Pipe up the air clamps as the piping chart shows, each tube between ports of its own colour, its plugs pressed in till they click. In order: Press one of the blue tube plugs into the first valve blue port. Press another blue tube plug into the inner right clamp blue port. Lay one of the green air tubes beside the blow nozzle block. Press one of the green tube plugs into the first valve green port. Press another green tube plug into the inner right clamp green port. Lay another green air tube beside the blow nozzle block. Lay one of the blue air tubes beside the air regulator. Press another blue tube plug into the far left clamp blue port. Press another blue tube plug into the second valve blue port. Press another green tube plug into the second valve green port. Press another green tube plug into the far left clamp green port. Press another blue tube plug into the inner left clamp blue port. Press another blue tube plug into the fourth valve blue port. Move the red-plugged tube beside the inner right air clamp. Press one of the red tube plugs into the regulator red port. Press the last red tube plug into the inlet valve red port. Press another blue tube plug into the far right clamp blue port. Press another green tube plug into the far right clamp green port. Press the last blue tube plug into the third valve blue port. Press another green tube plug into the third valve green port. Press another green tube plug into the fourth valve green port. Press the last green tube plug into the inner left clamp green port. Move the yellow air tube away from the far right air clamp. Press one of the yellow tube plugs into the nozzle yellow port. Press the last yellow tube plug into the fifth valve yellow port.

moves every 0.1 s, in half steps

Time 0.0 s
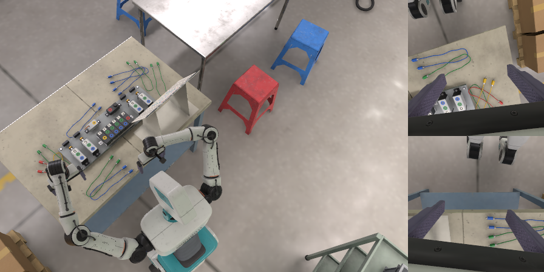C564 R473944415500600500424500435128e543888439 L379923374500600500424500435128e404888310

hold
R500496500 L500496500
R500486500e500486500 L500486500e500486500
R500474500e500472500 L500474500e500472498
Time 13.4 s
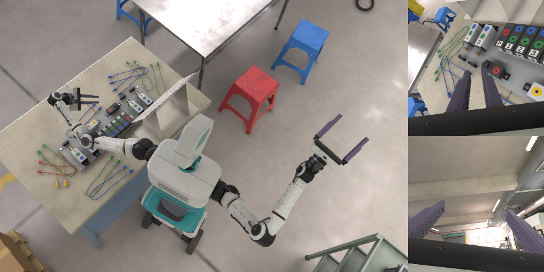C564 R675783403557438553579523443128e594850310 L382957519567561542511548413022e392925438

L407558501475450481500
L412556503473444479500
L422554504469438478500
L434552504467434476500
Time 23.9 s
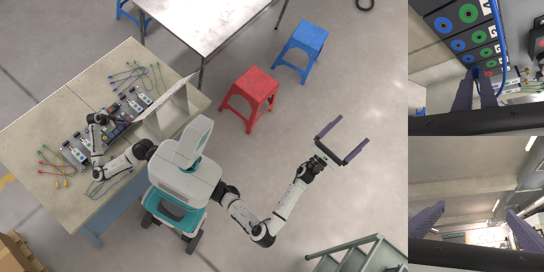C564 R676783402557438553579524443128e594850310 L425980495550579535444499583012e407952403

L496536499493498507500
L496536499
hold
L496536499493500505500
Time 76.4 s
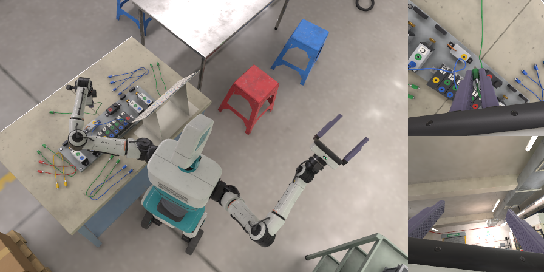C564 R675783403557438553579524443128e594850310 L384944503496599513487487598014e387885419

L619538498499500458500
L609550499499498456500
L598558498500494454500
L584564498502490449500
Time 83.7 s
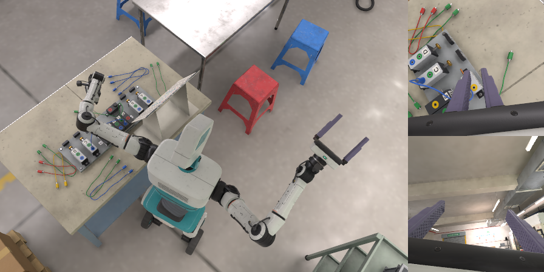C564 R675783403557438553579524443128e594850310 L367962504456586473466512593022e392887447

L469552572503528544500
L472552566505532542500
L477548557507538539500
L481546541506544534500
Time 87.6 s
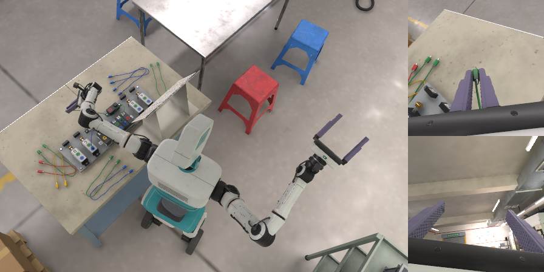C564 R675783403557438553579524443128e594850310 L339969504432571480494521597014e394888451

L493426408482484470500
L508446404485484464500
L522464403489484459500
L539482405492486455500
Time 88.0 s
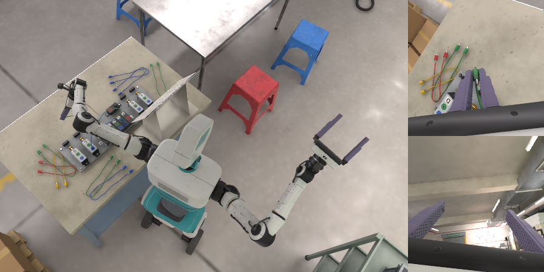C564 R675783403557438553579524443128e594850310 L340957484456583466490534594014e392877439

L552498413496488450500
L563508424502490447500
L571514437505492445500
L576518448507496445500
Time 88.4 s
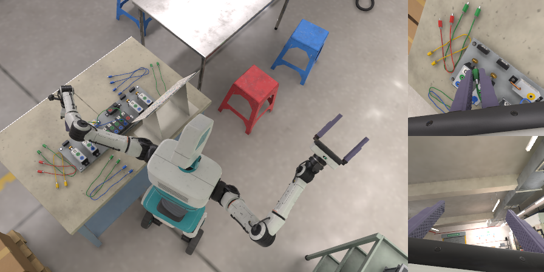C564 R675783403557438553579524443128e594850310 L353957467493593465498535594014e391874426

L579520458511498444500
L578524466513500444500
L570526475517502443500
L552528483521504445500
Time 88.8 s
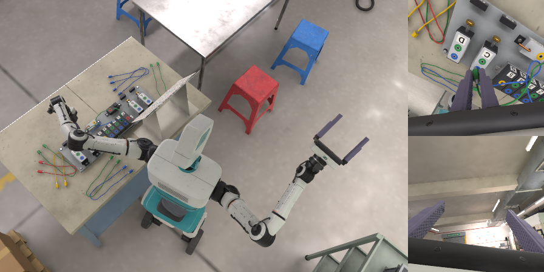C564 R675783403557438553579524443128e594850310 L370962459532591475511523597014e388880416

L535536490524506449500
L518546496525508457500
L504548500519506472500
L500548500509502489500
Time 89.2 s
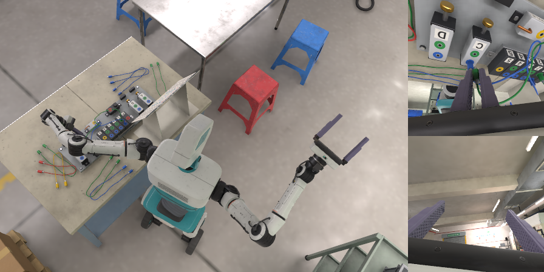C564 R675783403557438553579523443128e594850310 L375972458560579488519501598014e386894417

L500536500
L498516500500500502500
hold
L500500500
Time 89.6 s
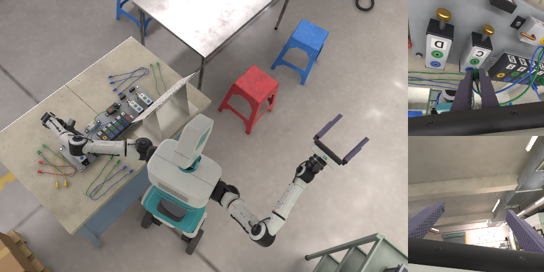C564 R675783403557438553579524443128e594850310 L374976458560579489519500598014e386897418

hold
L500506500502500500500
L502516500504500500500
L502520500504500500500
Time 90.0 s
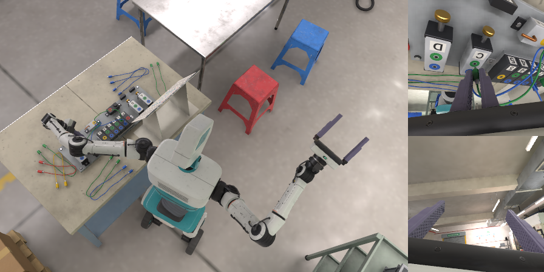C564 R675783403557438553579524443128e594850310 L375978458560579490519498598014e386898417

L500518500
L500516500
L500516500
L500514500500500502500
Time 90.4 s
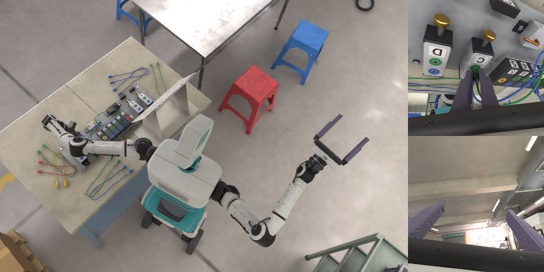C564 R675783402557438553579524443128e594850310 L375981458561579491519497598014e385900418

hold
hold
L498516500
L498522500500500504500
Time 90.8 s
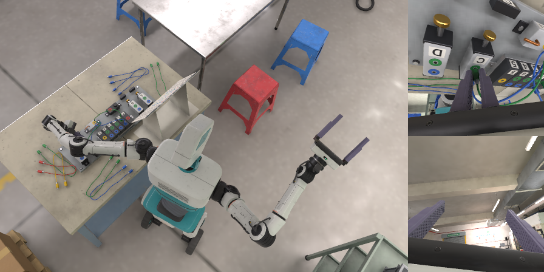C564 R676783402557438553579524443128e594850310 L375981458561579491519497598014e385900418

L498528500501502506500
L496532500501502508500
L496536502499500508500
L494538503
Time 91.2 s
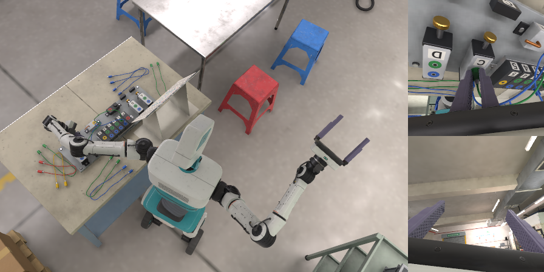C564 R676783402557438553579524443128e594850310 L375982458560580491519497598014e385901418

L494534501501500508500
hold
hold
L496532500
L498522500499500504500
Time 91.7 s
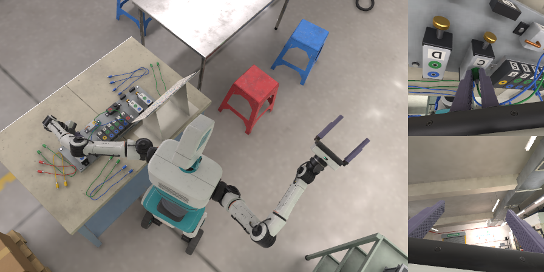C564 R676783402557438553579524443128e594850310 L375982458560580491519497598014e385901418

L500510500498500500500
L500502500
L502496500500500500500
L502496500500500498500e501492506
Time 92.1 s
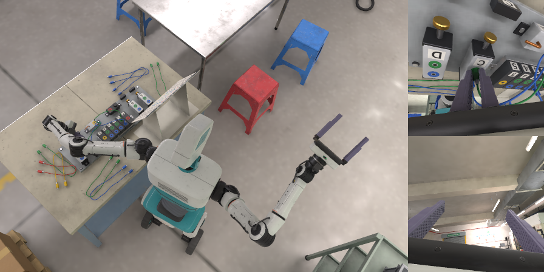C564 R675783403557438553579524443128e594850310 L375983458560579490519498598014e385901417

hold
hold
hold
L500500500500500500500
hold
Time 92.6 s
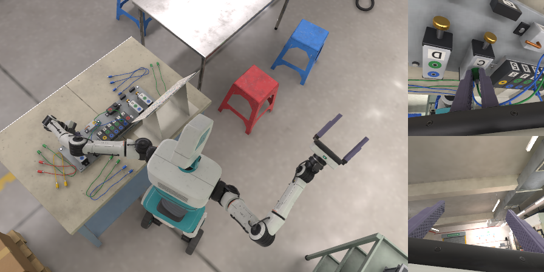C564 R675782403557438553579523443128e594850310 L375983458561579490519498598014e385900418

hold
hold
L500500500500500500510
L500500500500500500508
hold
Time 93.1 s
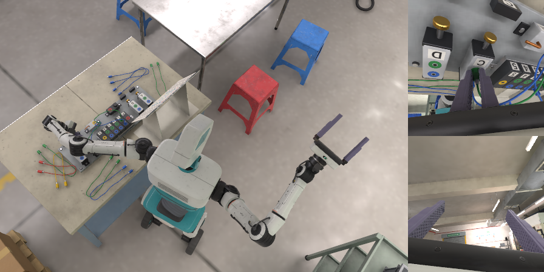C564 R675783403557438553579524443128e594850310 L375982458561579490519498598023e385900418

hold
L500500500
hold
L500498500
L488476501
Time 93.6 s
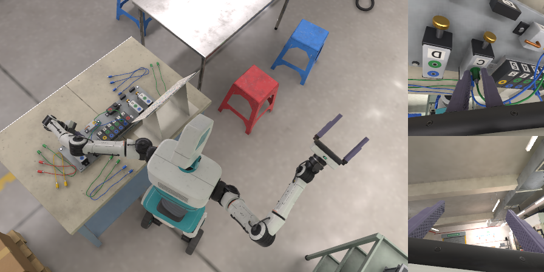C564 R675783403557438553579524443128e594850310 L375982458561579490519498598022e385900418

L474446503
L468428516490484503500
L471422530479466511500
L493434557473456513500
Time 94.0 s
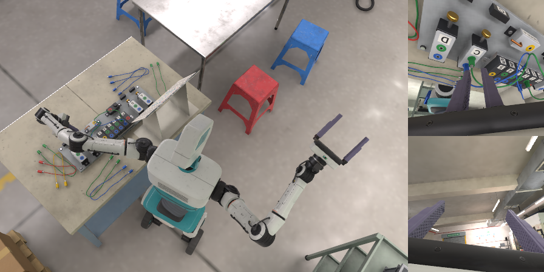C564 R675783403557438553579524443128e594850310 L368966463558581492502508600022e386894421

L518452584473452511500
L535468605477454509500e507474541
L541476608479458507500
L549478607480458504500
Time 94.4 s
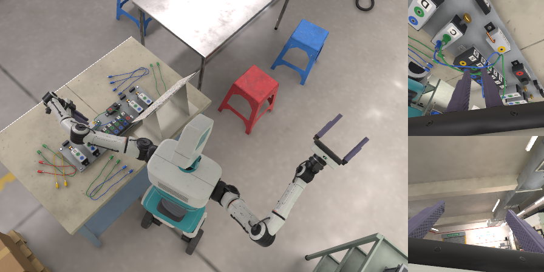C564 R675783403557438553579524443128e594850310 L376959485554584496469524592022e387889430

L553476604482458504500
L559476600482458502500
L564478595484456500500
L568478592484456498500
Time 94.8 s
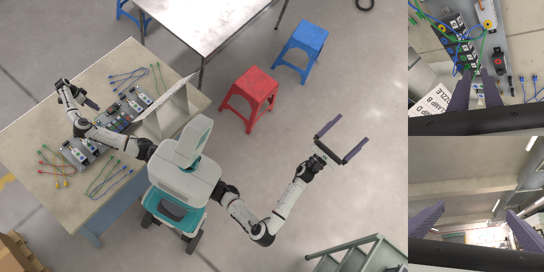C564 R675783403557438553579524443128e594850310 L389954507553585502441535573022e389889439

L571476588483456496500
L577478585485456494500
L580478581485458494500
L584478576485458492500
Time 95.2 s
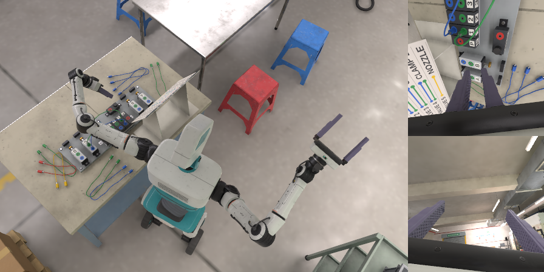C564 R675783403557438553579524443128e594850310 L406949525554584508424545547022e391891446

L586480574485456490500
L589482570484456488500
L595482567484456486500
L598484562484458486500
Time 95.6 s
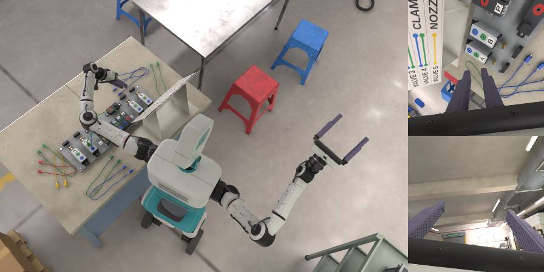C564 R675783403557438553579524443128e594850310 L426945540557580517418556514022e393896453

L600484558486458484500
L599486554485458480500
L597486549483458478500
L584488542481460476500
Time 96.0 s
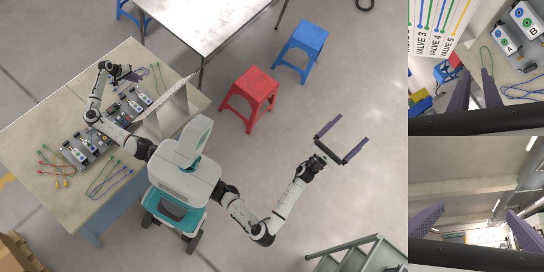C564 R675783403557438553579524443128e594850310 L448942551562574526428567482022e397900459

L567492534481462474500
L543498523478458470500
L524504511474454467500
L508504503481466476500
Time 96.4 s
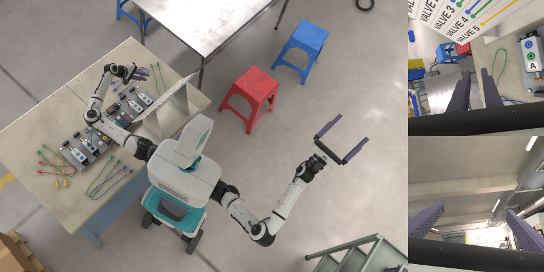C564 R675783403557438553579524443128e594850310 L456942556568565534454574451022e397901460

hold
L500502500498498498500
hold
hold
L500498500
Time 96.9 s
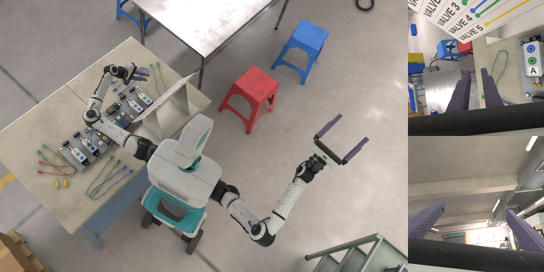C564 R675783403557438553579524443128e594850310 L457942556568564535457574448022e396900458

B505500508
B516500525
R501502508 L498502502 B527501541
L499506504 B533502550
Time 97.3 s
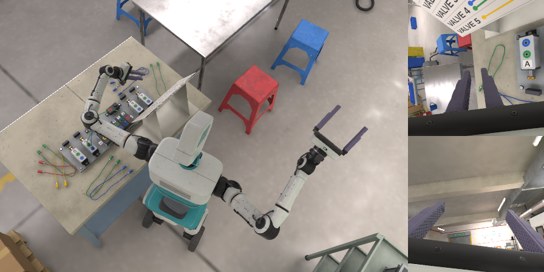C564 R676783419554438557582524448128e601850321 L447941557566564539460574445022e394900456

L498504502 B531502548
B524501537
B512500518
R501498492
